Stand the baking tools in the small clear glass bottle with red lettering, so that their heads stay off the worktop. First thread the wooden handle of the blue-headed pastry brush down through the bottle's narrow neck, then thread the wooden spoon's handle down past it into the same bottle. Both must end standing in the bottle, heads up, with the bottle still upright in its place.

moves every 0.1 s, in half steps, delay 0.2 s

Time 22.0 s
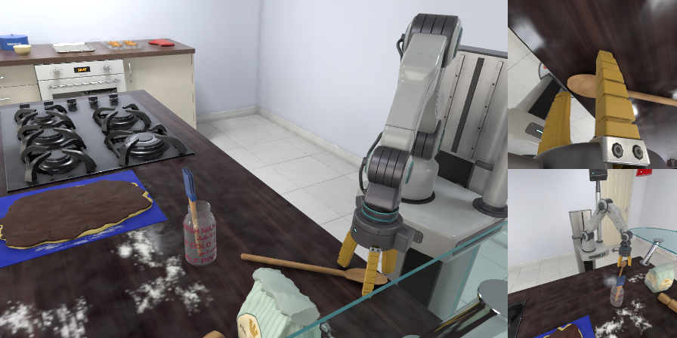C527 R560629393500600500404500472076e584520433

hold
hold
hold
hold
hold
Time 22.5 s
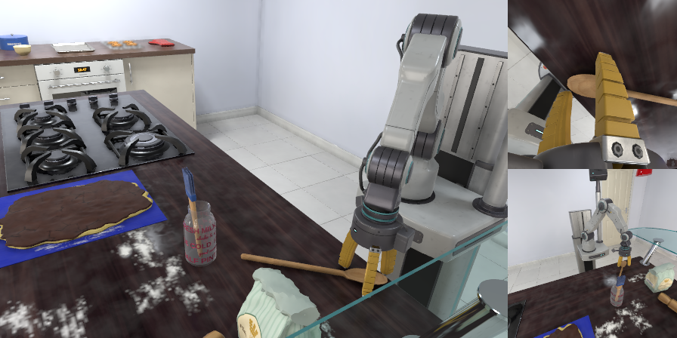C527 R560629393500600500404500472064e584520433

hold
hold
hold
hold
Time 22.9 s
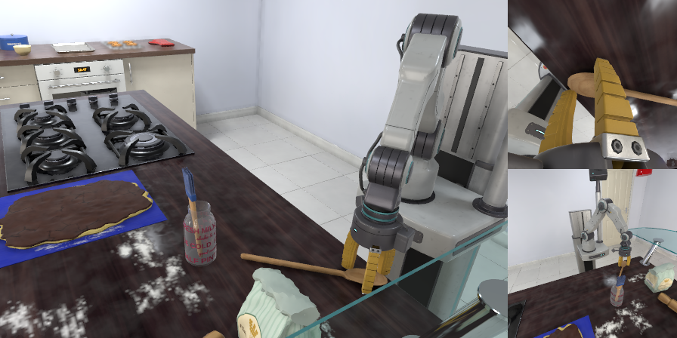C527 R560629393500600500404500472057e584520433

R499490502
R497478501497504501500
R494458499494514504500
R489440499488522507500
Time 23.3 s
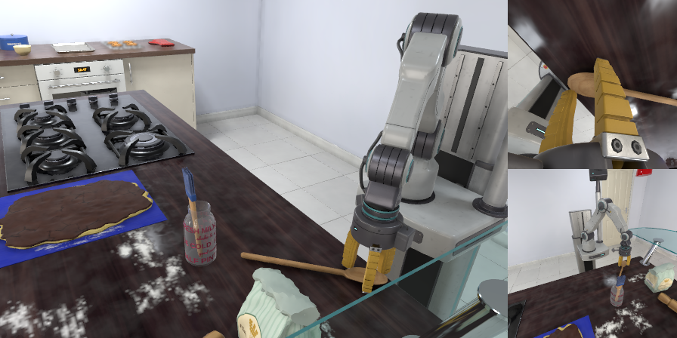C527 R560626393499600499403499475056e585519434

R479424497480532510500
R470412494475540510500
R461406492472546511500
R453404492468548511500
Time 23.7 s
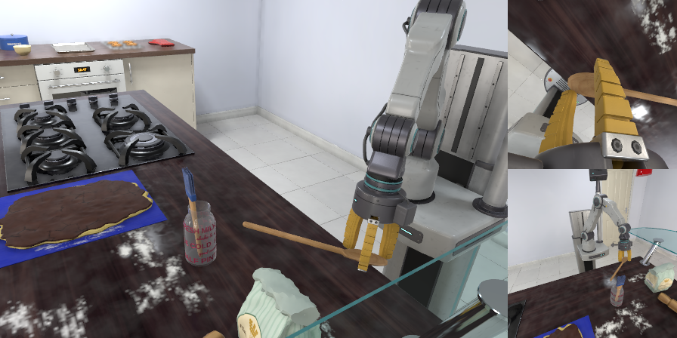C527 R555608391490598485401490502056e590511445

R443404494466548510500
R434402495464548509500
R427402495464548509500
R422402500463548508500
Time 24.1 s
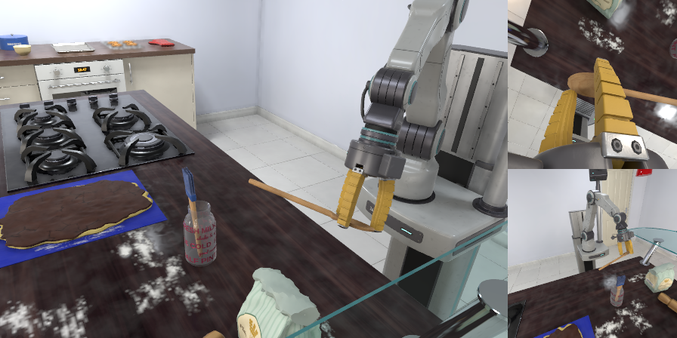C527 R545589389476592468408488536056e596506457

R420402504461546508500
R418402505459546507500
R416404508459544507500
R414408512457542506500
